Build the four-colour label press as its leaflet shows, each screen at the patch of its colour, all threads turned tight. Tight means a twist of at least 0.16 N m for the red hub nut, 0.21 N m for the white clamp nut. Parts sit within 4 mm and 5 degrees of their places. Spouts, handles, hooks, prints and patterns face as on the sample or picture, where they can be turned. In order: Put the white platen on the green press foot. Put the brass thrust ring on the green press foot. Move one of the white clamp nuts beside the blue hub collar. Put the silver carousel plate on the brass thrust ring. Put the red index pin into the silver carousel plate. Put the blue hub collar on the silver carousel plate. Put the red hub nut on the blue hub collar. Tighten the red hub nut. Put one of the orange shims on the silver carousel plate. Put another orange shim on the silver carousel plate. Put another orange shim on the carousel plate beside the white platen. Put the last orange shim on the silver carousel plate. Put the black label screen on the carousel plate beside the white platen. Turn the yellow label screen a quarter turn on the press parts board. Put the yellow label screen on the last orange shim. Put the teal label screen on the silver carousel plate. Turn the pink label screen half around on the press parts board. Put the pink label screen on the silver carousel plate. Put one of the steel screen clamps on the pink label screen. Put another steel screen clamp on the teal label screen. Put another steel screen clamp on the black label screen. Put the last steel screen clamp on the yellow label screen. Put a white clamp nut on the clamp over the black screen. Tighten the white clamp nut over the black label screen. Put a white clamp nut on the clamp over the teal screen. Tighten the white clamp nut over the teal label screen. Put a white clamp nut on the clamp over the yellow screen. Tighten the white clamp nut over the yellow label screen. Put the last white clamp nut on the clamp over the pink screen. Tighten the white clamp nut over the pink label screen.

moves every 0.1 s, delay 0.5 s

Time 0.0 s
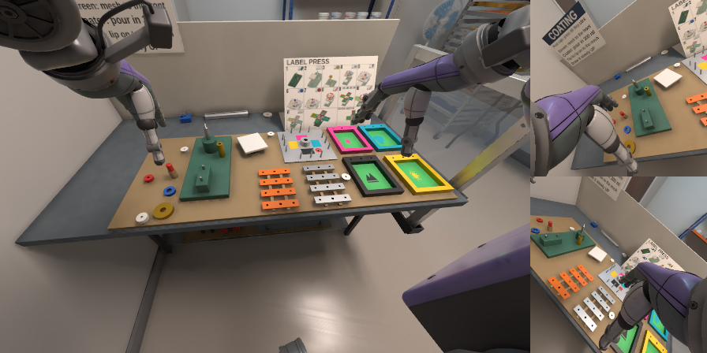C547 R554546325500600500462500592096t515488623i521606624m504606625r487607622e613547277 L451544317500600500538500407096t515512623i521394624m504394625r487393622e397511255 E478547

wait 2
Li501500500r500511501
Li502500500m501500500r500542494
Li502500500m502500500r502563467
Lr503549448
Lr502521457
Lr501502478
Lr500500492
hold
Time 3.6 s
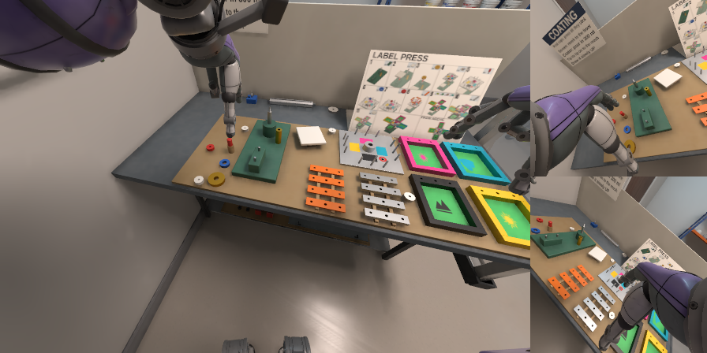C550 R582545301500600500495500600096t515488623i523606624m506606625r490540566e622546236 L483543329500600500504500400096t515512623i523394624m506394625r490460566e411510288 E497550

B548467440
B546468442
B541472448
B531479460
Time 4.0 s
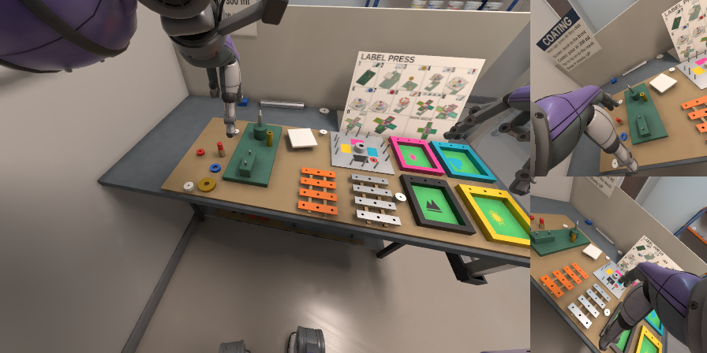C550 R582545301500600501495499600096t515488623i523606624m506606625r490540566e621547237 L483543329500600501504500400096t515512623i523394624m506394625r490460566e409510286 E498550

B519488475
hold
hold
hold
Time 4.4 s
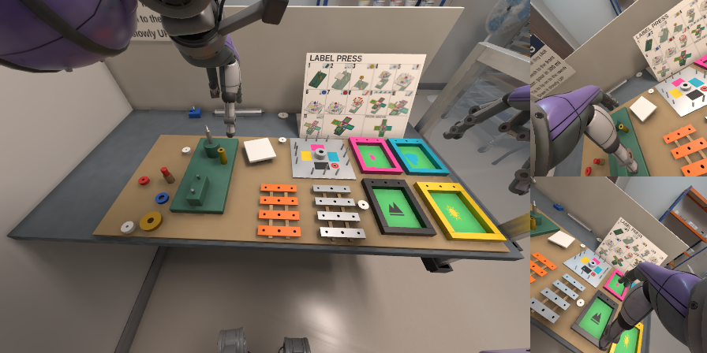C550 R582545301500600500495500600096t515488623i523606624m506606625r490540566e620546235 L483543329500600500504500400096t515512623i523394624m506394625r490460566e408510284 E497550

hold
hold
hold
hold
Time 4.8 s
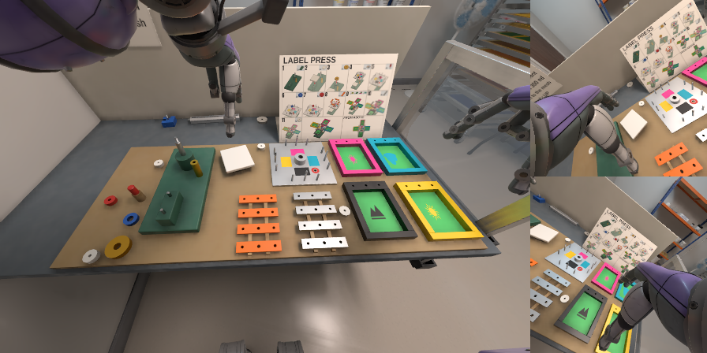C550 R582545301500600500495500600096t515488623i523606624m506606625r490540566e622546236 L483543329500600500504500400096t515512623i523394624m506394625r490460566e411510288 E497550

hold
Re498505505
Re496511510
Re494514514
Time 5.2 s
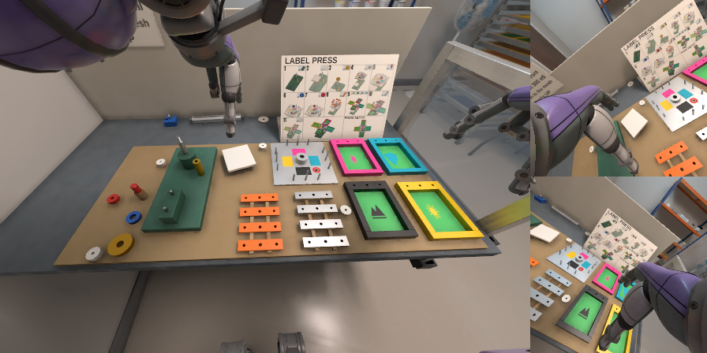C550 R582545301500600500495500600096t515488623i523606624m506606625r490540566e622546236 L483543329500600500504500400096t515512623i523394624m506394625r490460566e411510288 E497550

Re492516517
Re491516518
Re491513517
hold
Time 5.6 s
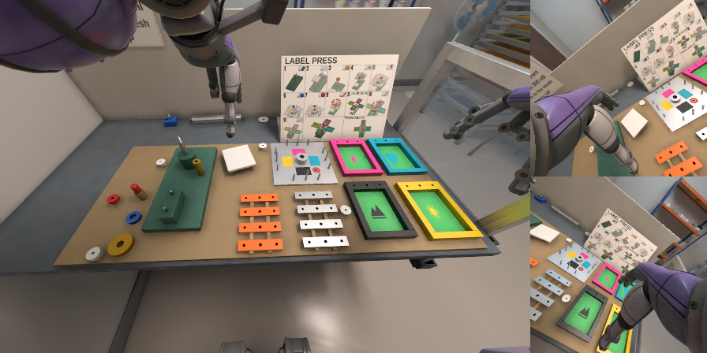C550 R582545301500600500495500600096t515488623i523606624m506606625r490540566e622547236 L483543329500600500504500400096t515512623i523394624m506394625r490460566e411510288 E497550

hold
hold
R496504510500498500500t500504501i500493501m500496500e504493496 L499507505500505500500
R490508522500495500500t500509501i500488501m500491500e508482493 L497516511500511500500
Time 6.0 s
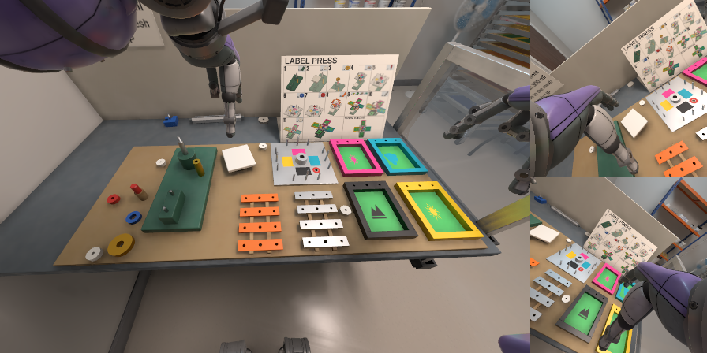C550 R582545301500600500495500600096t515488623i523606624m506606625r490540566e618554243 L483543329500600500504500400096t515512623i523394624m506394625r490460566e411510288 E497550

R485511533500492500500t500511501i500486500m500488500e511470494 L495526518500517500500
R482513540500490500500t500513500i501488500m500488500e509467502 L495532522500521500500
R481517544500489500500t500512500i501488500m500488500e499485520 L494539525500526500500
R481518545501488501500t500512500i500487500m500488500e488509534 L493543529500531499500
